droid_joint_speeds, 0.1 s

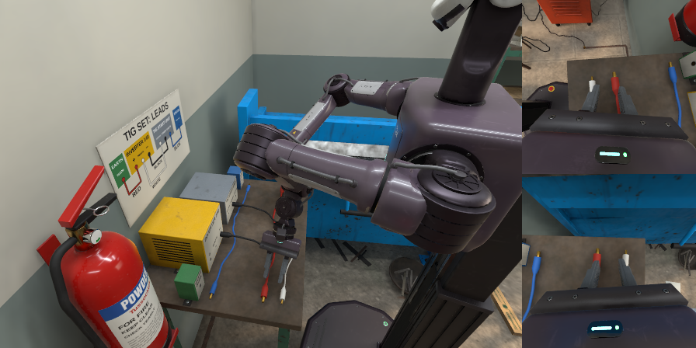R joints 82 36 -120 97 -81 -37 48, 453 -294 61, 24 -52 -82, -93 -38 -3, 34. L joints 93 -6 -136 96 -79 5 103, 349 161 63, -1 58 -81, 100 6 3, 34. Torso joints 776. Base. Camera 182 604 756, 34 -75 -57, -91 -41 -1

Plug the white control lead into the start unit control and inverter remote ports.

[0.20, -0.12, -0.36, 0.10, 0.07, 0.38, 0.60, 0.69, 0.05, -0.12, -0.10, 0.03, 0.21, 0.42, 0.42, 0.69, -0.003, 0.000, 0.000, 0.00]
